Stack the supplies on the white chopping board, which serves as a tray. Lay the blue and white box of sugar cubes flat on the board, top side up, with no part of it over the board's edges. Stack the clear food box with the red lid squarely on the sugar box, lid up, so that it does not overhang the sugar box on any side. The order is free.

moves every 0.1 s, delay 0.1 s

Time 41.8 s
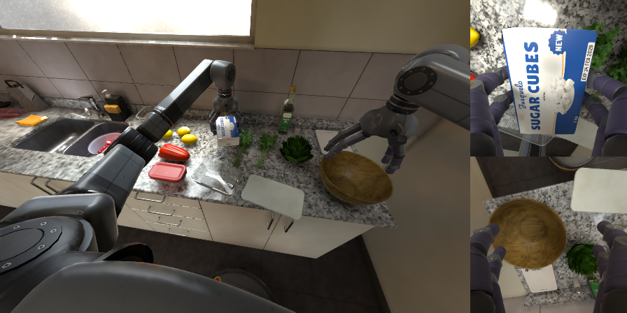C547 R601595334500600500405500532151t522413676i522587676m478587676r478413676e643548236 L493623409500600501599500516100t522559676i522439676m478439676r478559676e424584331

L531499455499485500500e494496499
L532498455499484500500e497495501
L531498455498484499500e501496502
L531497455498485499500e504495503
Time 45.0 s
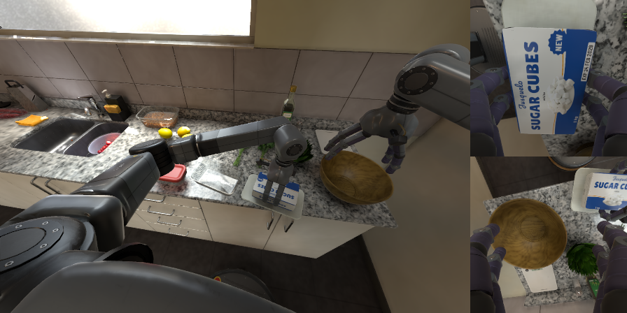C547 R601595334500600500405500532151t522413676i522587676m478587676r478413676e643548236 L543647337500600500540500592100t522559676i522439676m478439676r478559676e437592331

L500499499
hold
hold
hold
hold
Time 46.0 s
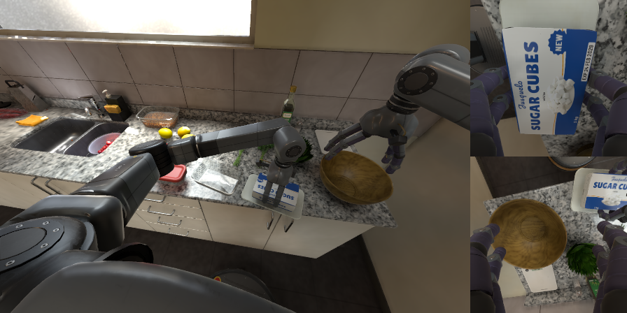C547 R601595334500600500405500532151t522413676i522587676m478587676r478413676e643548236 L543648337500600500540500592104t522561676i522437676m478437676r478561676e437592331

Lt500508500i500493500m500493500r500508500
Lt500511500i500489500m500489500r500511500
L500498499i500493500m500492500
L500489499
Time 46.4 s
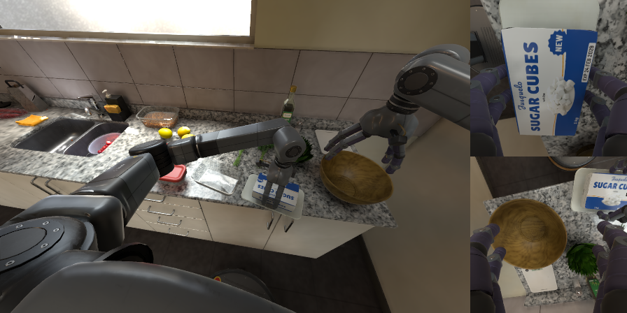C547 R601595334500600500405500532151t522413676i522587676m478587676r478413676e643548236 L543648337500600500540500592123t522571676i522428676m478428676r478571676e437592331

L500478500
L499465501500499500500
L496456501
L485455502500498500500e489475508
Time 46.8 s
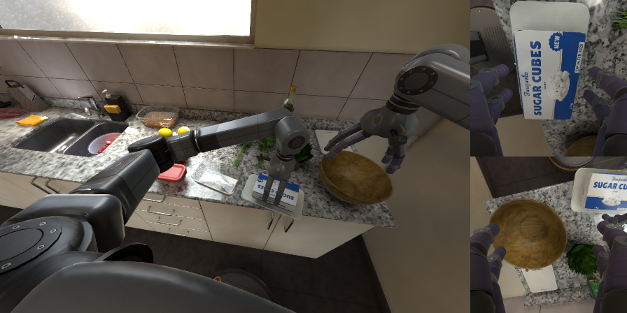C547 R601595334500600500405500532151t522413676i522587676m478587676r478413676e643548236 L542637337501600500539500592127t522573676i522427676m478426676r478573676e437589332

L473460505500498500500e475465508
L460472507499498500500e462468502
L452484509499497500500e455480494
L448493510499497500500
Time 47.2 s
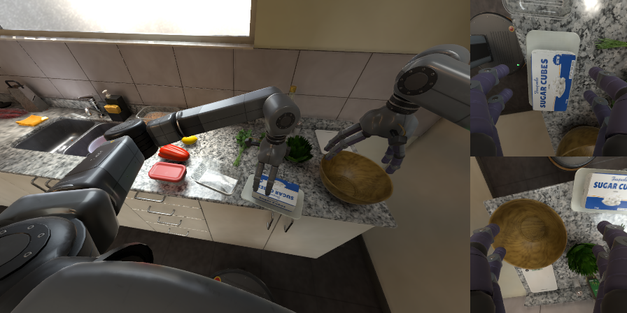C547 R601595334500600500405500532151t522413676i522587676m478587676r478413676e643548236 L529622339501600500537500593127t522573676i522427676m478426676r478573676e427577335

L447498509499497500500
L447500509
L448500509499498501500
L448500509499497501500
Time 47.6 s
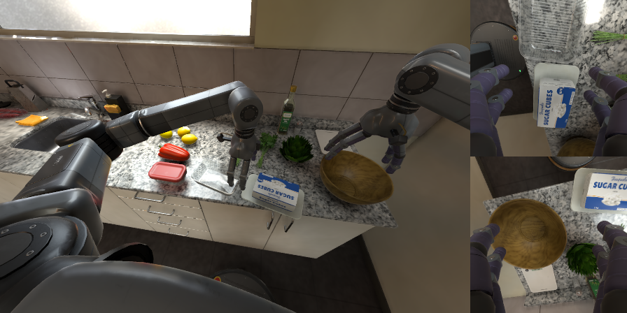C547 R601595334500600500405500532151t522413676i522587676m478587676r478413676e643548236 L506621344502600500533500594127t522573676i522427676m478426676r478573676e405573327

L448500509499497500500
L448500510500497500500
L448500509500497500500
L448500509499497500500
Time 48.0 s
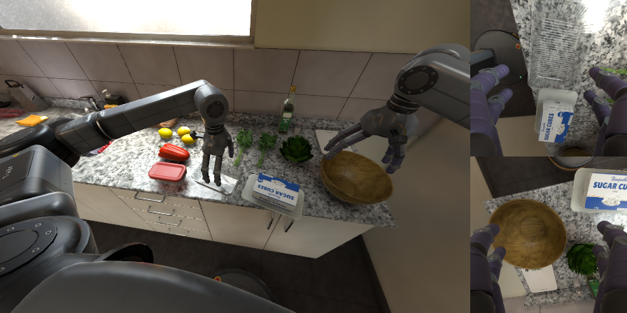C547 R601595334500600500405500532151t522413676i522587676m478587676r478413676e643548236 L487621347502600499529500596127t522573676i522427676m478426676r478573676e386568313

L448500509499497500500
L448500510
L448500509500498501500
L448500509499497500500
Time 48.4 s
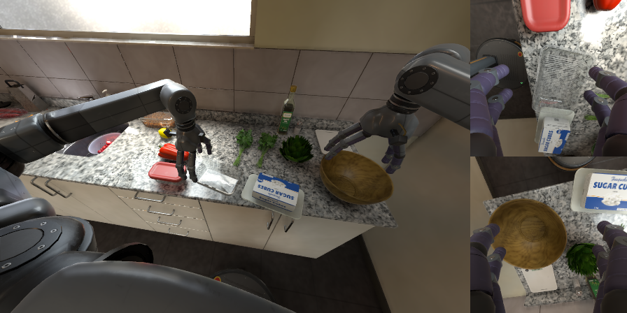C547 R601595334500600500405500532151t522413676i522587676m478587676r478413676e643548236 L461621352503600499526501597127t522573676i522427676m478426676r478573676e372560297

L448500510499497500500
L448501510500497500500
L449505509500497500500
L455512508500497500500
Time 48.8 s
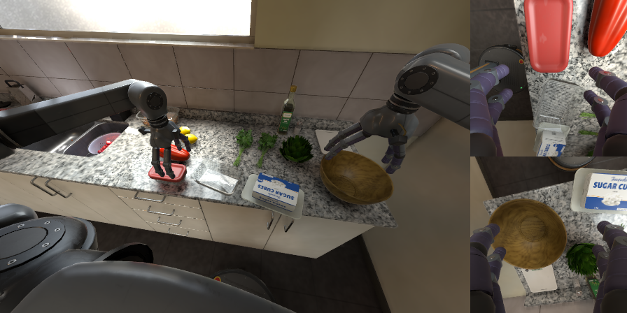C547 R601595334500600500405500532151t522413676i522587676m478587676r478413676e643548236 L438621356503600498521501598127t522573676i522427676m478426676r478573676e365551282

L463519507
L477523504500498500500
L490523501
L498515500
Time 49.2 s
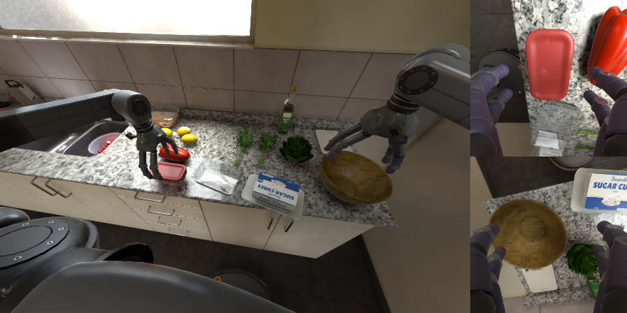C547 R601595334500600500405500532151t522413676i522587676m478587676r478413676e643548236 L425630358504600498518502598127t522573676i522427676m478426676r478573676e363546274

hold
hold
hold
hold
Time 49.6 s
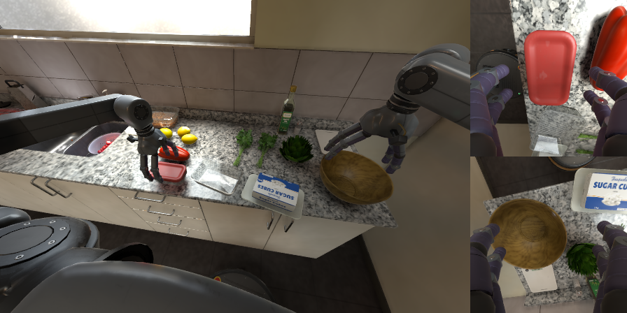C547 R601595334500600500405500532151t522413676i522587676m478587676r478413676e643548236 L424632358503600498518501598127t522573676i522427676m478426676r478573676e363546274

hold
L501500501
hold
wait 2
L500510500t500492500i500507500m500507500r500493500
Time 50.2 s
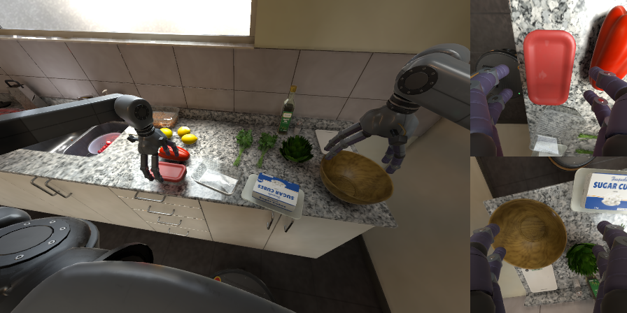C547 R601595334500600500405500532151t522413676i522587676m478587676r478413676e643548236 L424632359503600498518501598127t522573676i522427676m478426676r478573676e363546275

L500521501i500511500m500510500r500489500
L500528501m500510500
L500531501t500499500i500504500m500504500r500496500
L500529500i500502500m500503500r500498500
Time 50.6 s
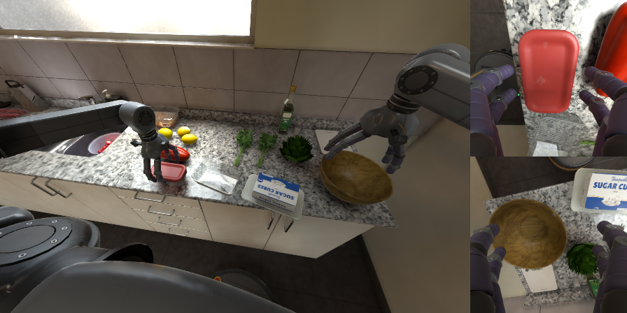C547 R601595334500600500405500532151t522413676i522587676m478587676r478413676e643548236 L424640359503600498518502598110t522566676i522436676m478435676r478564676e363548277

L500525500t500499500
L500519500t500496500
L500513499t500497500i500504500m500504500r500496500
Lt500492500i500513500m500512500r500487500
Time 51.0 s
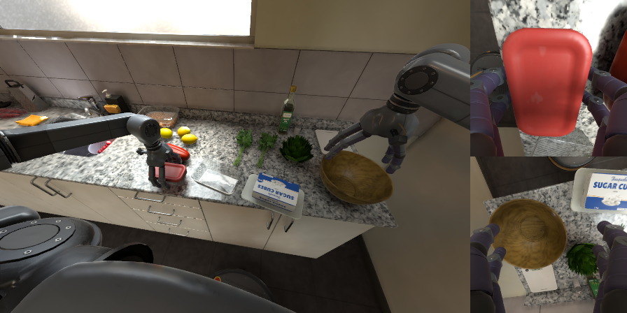C547 R601595334500600500405500532151t522413676i522587676m478587676r478413676e643548236 L424651359503600498518502598107t522564676i522438676m478438676r478562676e364550280

L500501500t500498500i500503500m500503500r500497500
Lt500501500i500495500m500496500r500504500
hold
Lt500497500i500504500m500504500r500496500
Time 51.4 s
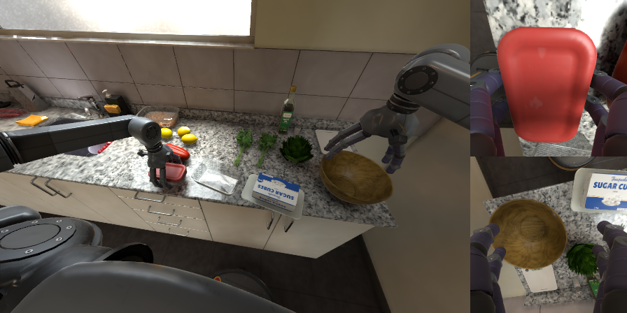C547 R601595334500600500405500532151t522413676i522587676m478587676r478413676e643548236 L425653359503600498518501598098t522560676i522443676m478443676r478557676e364550280

Lt500493500i500504500m500504500r500496500
Lr500496500
Lt500496500i500504500m500504500r500496500
Lt500499500
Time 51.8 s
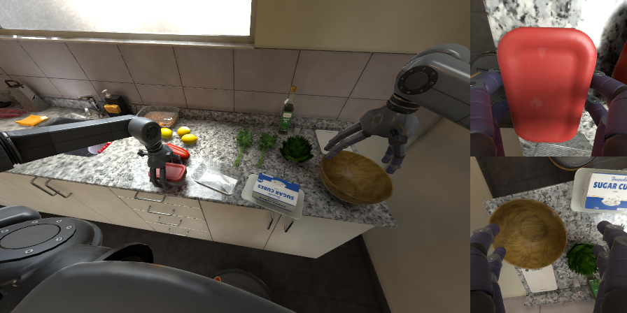C547 R601595334500600500405500532151t522413676i522587676m478587676r478413676e643548236 L425653359503600498518501598093t522556676i522444676m478444676r478556676e364550280

Lt500499500i500504500m500504500r500496500
Lt500497500i500504500m500504500r500496500
Li500504500m500504500r500495500
Lt500496500i500504500m500504500r500495500
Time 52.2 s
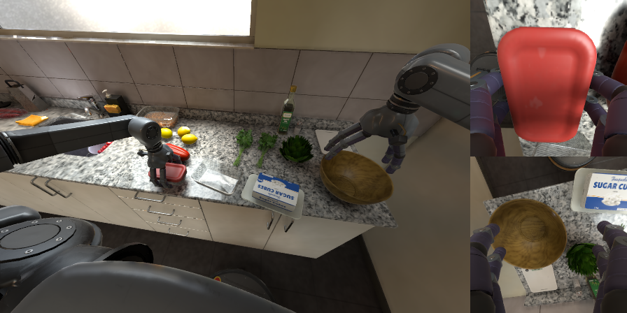C547 R601595334500600500405500532151t522413676i522587676m478587676r478413676e643548236 L425653359503600498518501598086t522554676i522448676m478448676r478552676e364550280

Lt500495500i500505500m500505500r500495500
Li500505500m500505500r500495500
Lt500495500i500505500m500505500r500495500
Lt500495500i500505500m500505500r500495500
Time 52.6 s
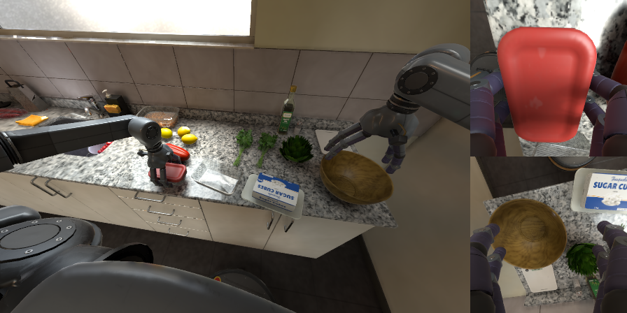C547 R601595334500600500405500532151t522413676i522587676m478587676r478413676e643548236 L424653359503600498518501598077t522549676i522453676m478453676r478546676e364550280

Lt500495500i500505500m500505500r500495500
Lt500499500i500500499m500500499r500500499
Lt500497499i500505499m500505499r500494499
Lt500494499i500511498m500511498r500489498
Lt500491499i500515498m500515498r500486498
L500498500t500492499
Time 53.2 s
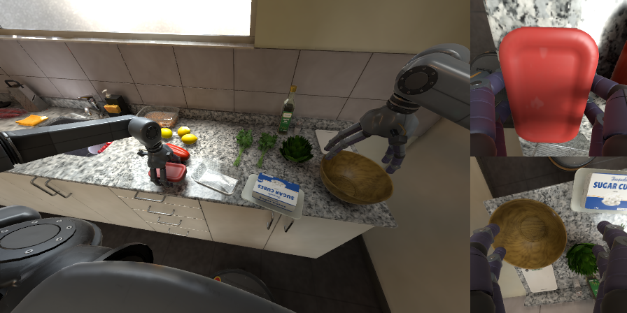C547 R601595334500600500405500532151t522413676i522587676m478587676r478413676e643548236 L425653359503600498518501598067t522543676i522457676m478457676r478542676e364550280

L500491500i500513498
L500482500
L501469499m500513498
L503459499
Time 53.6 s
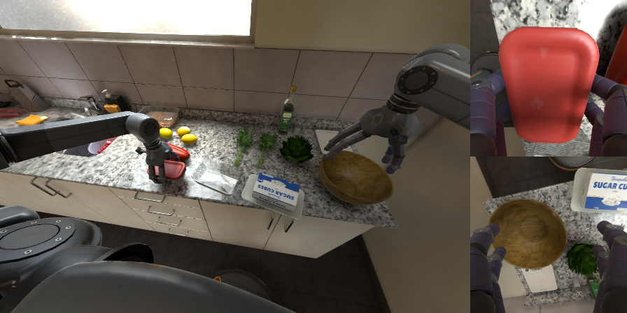C547 R601595334500600500405500532151t522413676i522587676m478587676r478413676e643548236 L425648359503600498518501598066t522543676i522457676m478457676r478542676e364549279

L511454497499501500500
L523456495499502500500
L537467494500503500500
L547480492500503501500
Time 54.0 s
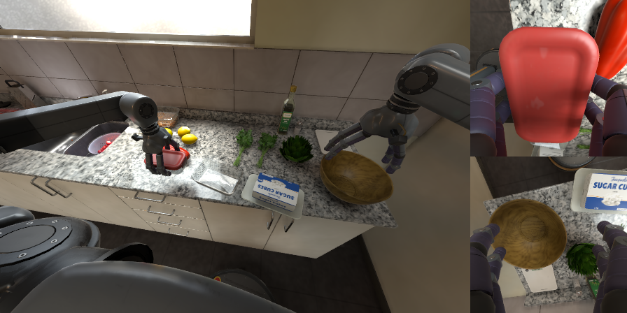C547 R601595334500600500405500532151t522413676i522587676m478587676r478413676e643548236 L431629358503600498519501598066t522542676i522457676m478457676r478542676e363547277

L552491491499503501500
L553497491499503500500
L553499490500503499500
L553500490500503499500e519520535
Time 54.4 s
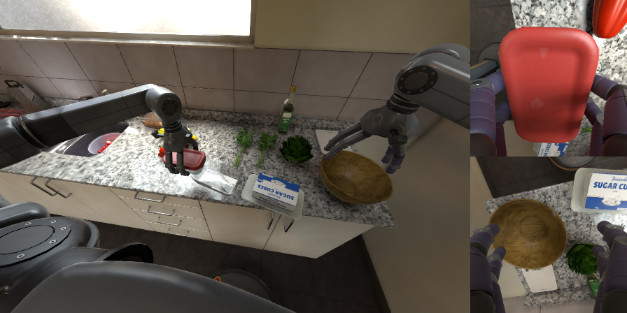C547 R601595334500600500405500532151t522413676i522587676m478587676r478413676e643548236 L454625354503600497524502597066t522543676i522457676m478457676r478542676e367555289

L554500490500503500500
L554499490500503500500
L554500490500503500500
L553499490500503499500
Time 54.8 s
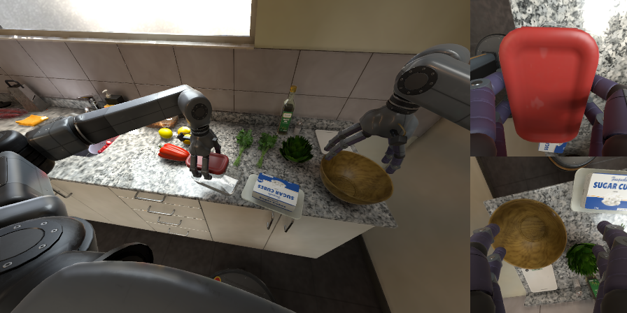C547 R601595334500600500405500532151t522413676i522587676m478587676r478413676e643548236 L477625349503600497528502596066t522542676i522457676m478457676r478542676e378565305

L553499490500503499500
L553499490500503500500
L553499490500503500500
L553500490501503499500
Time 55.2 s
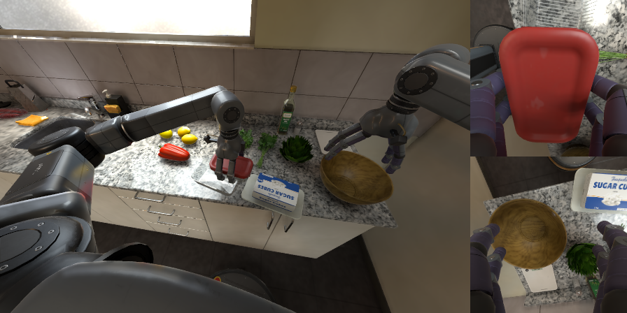C547 R601595334500600500405500532151t522413676i522587676m478587676r478413676e643548236 L498625345502600497532502595066t522542676i522457676m478457676r478542676e395574320

L553499490501503499500
L553499490500503499500
L553501490500503499500
L552503490e550501515
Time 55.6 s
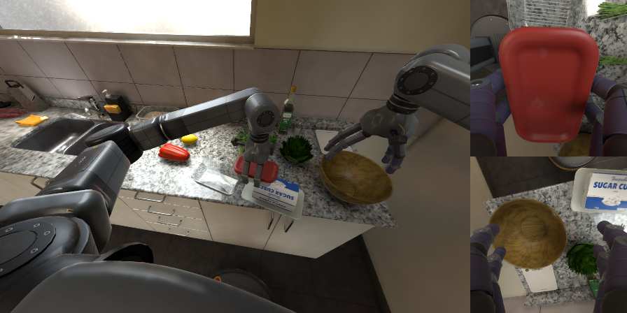C547 R601595334500600500405500532151t522413676i522587676m478587676r478413676e643548236 L524625341503600497537502593066t522542676i522457676m478457676r478542676e416579331

L545510491501502500500e542502510
L536515493501502499500
L521520495500502499500
L508520498
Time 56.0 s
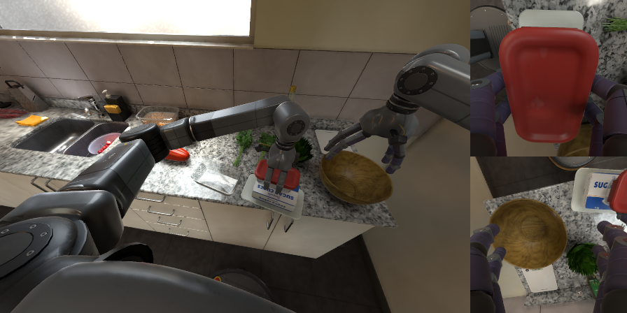C547 R601595334500600500405500532151t522413676i522587676m478587676r478413676e643548236 L542630337502600497540502592066t522542676i522457676m478457676r478542676e435581335

L501513500
hold
hold
hold
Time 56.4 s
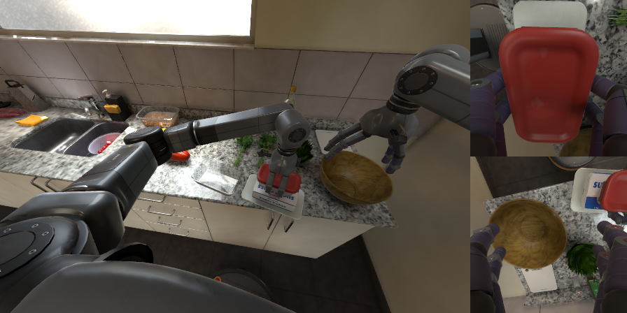C547 R601595334500600500405500532151t522413676i522587676m478587676r478413676e643548236 L544635337502600497540502592066t522542676i522457676m478457676r478542676e437583335

L502503499
L504506498
L503507498
L501505499
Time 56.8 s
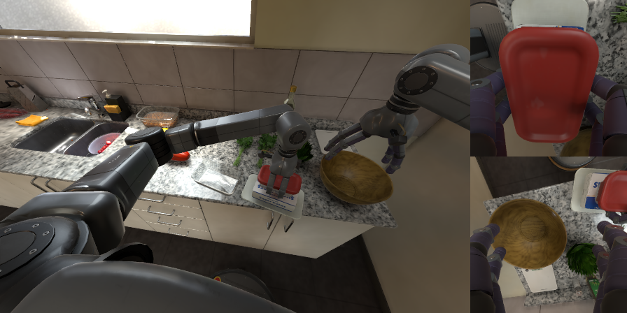C547 R601595334500600500405500532151t522413676i522587676m478587676r478413676e643548236 L545636336503600497540502592066t522542676i522457676m478457676r478542676e438583335

L500504499
L500502499
hold
hold
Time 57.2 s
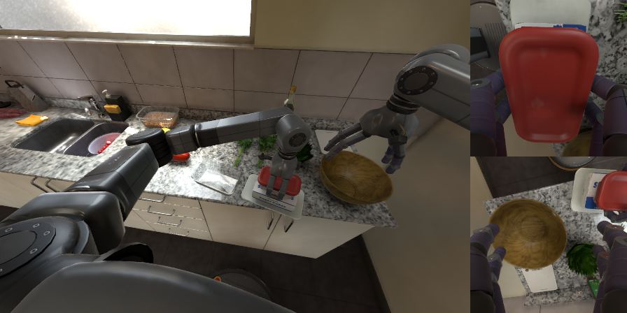C547 R601595334500600500405500532151t522413676i522587676m478587676r478413676e643548236 L545638336503600497540502592066t522543676i522457676m478457676r478542676e438584334

L500500500t500496499i500507499m500507499r500493499
L500501500t500501500i500501500m500501500r500499500
Lt500502500i500498500m500498500r500501500
Lt500502500i500497500m500497500r500503500
Lt500503500i500496500m500496500r500504500
Lt500507500i500493500m500493500r500508500
Lt500515500i500485500m500485500r500515500
Lt500519500i500481500m500481500r500519500
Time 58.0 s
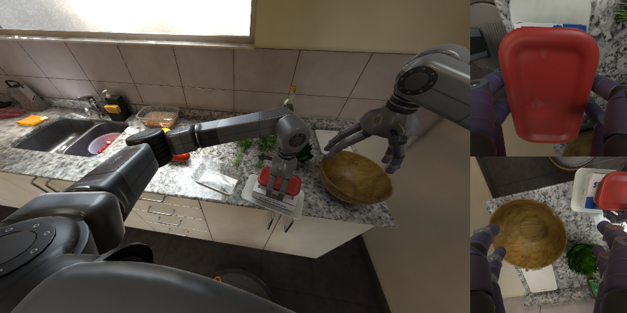C547 R601595334500600500405500532151t522413676i522587676m478587676r478413676e643548236 L545638336503600497540502592076t522548676i522452676m478452676r478548676e438584334

hold
hold
hold
hold
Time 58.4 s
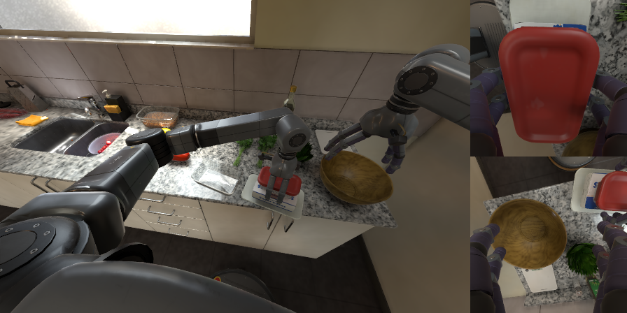C547 R601595334500600500405500532151t522413676i522587676m478587676r478413676e643548236 L545638336503600497540502592113t522566676i522434676m478434676r478566676e438584334

Lr500501500
L500498500
L500491500
L500482500
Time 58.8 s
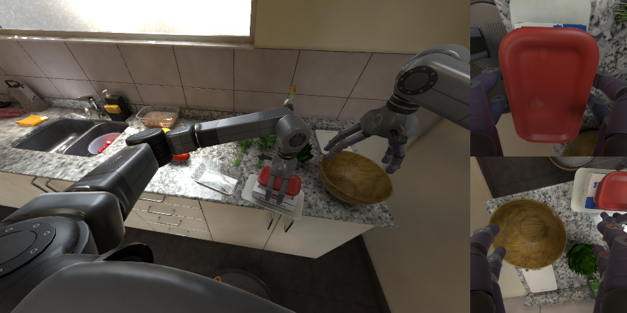C547 R601595334500600500405500532151t522413676i522587676m478587676r478413676e643548236 L545638336503600497540502592114t522567676i522433676m478433676r478567676e438584334

L500470499
L500461499
L500453500
L500452500e504469508
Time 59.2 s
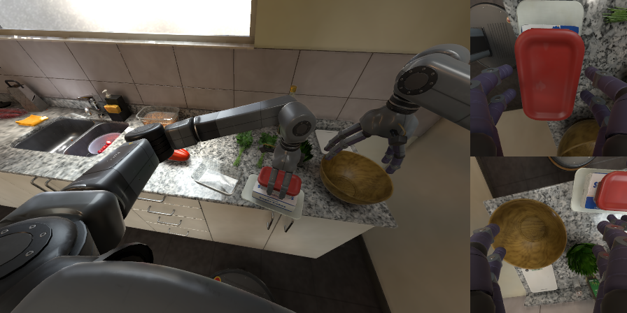C547 R601595334500600500405500532151t522413676i522587676m478587676r478413676e643548236 L545626336503600497540501592114t522567676i522433676m478433676r478567676e439580336

L500455500e502458509
L499461501e501464506
L500470500e501471504
L500479500e500477502
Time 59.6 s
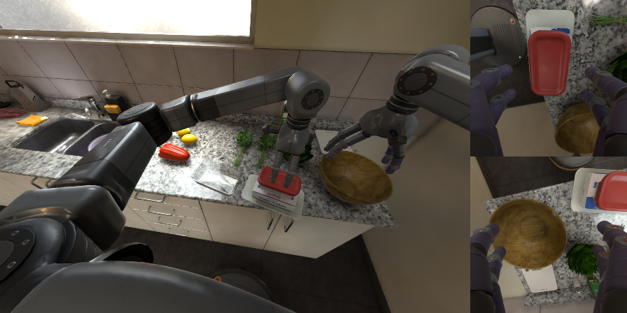C547 R601595334500600500405500532151t522413676i522587676m478587676r478413676e643548236 L545607336503600497540501592114t522567676i522433676m478433676r478567676e440566339

L500489500e500487501
hold
hold
hold
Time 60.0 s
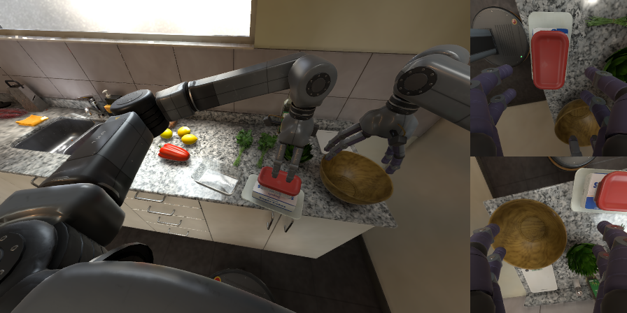C547 R601595334500600500405500532151t522413676i522587676m478587676r478413676e643549236 L545601336503600497540502592114t522567676i522433676m478433676r478567676e440559340

hold
hold
hold
hold
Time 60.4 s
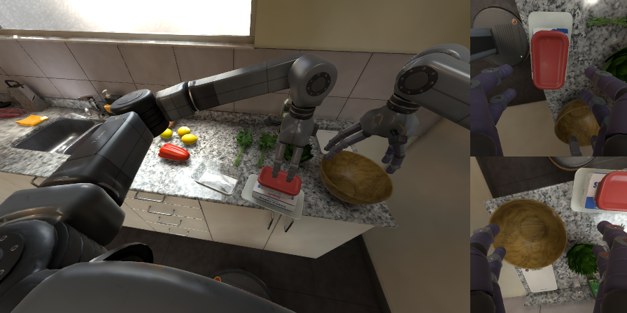C547 R601595334500600500405500532151t522413676i522587676m478587676r478413676e643548236 L545601336503600497540502592114t522567676i522433676m478433676r478567676e440559340

hold
hold
hold
hold
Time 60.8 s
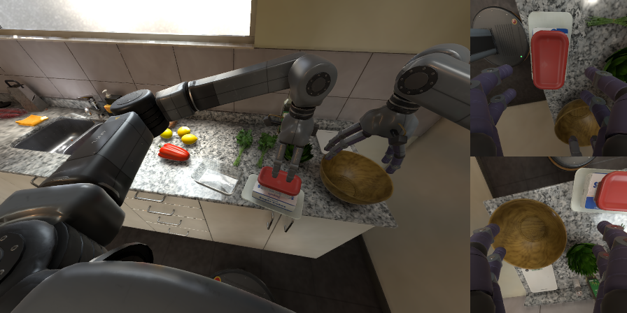C547 R601595334500600500405500532151t522413676i522587676m478587676r478413676e643548236 L545601336503600497540502592114t522567676i522433676m478433676r478567676e440559340

done
